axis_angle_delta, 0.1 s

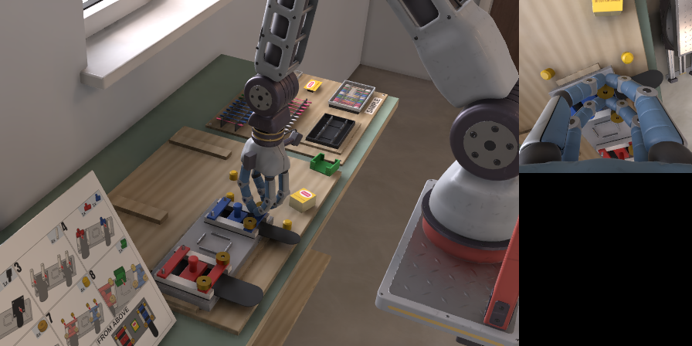R 647 -43 71, 0 0 -100, -93 36 0, 0, tips 19 -6 146, 18 7 147, -18 6 147, -18 -6 147. Camera 245 1003 899, 30 -77 -56, -91 -41 6

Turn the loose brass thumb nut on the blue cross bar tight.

position: 0.0 0.0 -0.1; rotation: 0.00 0.01 -1.00 0.9; thumb: -0.1 1.4 -0.7; index: 0.0 -2.4 -1.3; middle: 0.0 -2.3 -1.3; ring: 0.0 2.4 -1.3
